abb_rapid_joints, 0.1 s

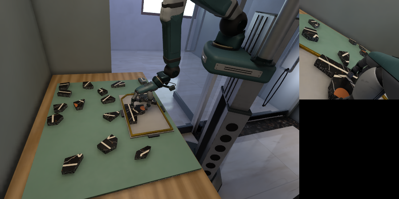R joints -34 60 132 -61 15, 403 261 46, 9 25 -96, 91 36 18, 35, tips 15 12 124, 15 81 125, 6 44 74. Torso joints 808. Base. Camera 261 866 515, 13 -82 -56, -97 -23 11
MoveAbsJ [-34.2,60.5,132.0,-61.3,15.3], vmax, fine, tool0;
g_MoveTo 34.7;
Set_thumb [14.7,12.4,124.1];
Set_index [14.7,80.7,125.4];
Set_middle [6.4,43.6,74.1];
Set_torso [808.3];
Set_base [0.0,0.0,0.0];

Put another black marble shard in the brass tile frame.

MoveAbsJ [-34.4,60.4,131.3,-60.5,15.5], vmax, fine, tool0;
g_MoveTo 34.9;
Set_thumb [14.8,12.0,124.1];
Set_index [14.7,80.2,125.5];
Set_middle [6.4,43.6,74.2];
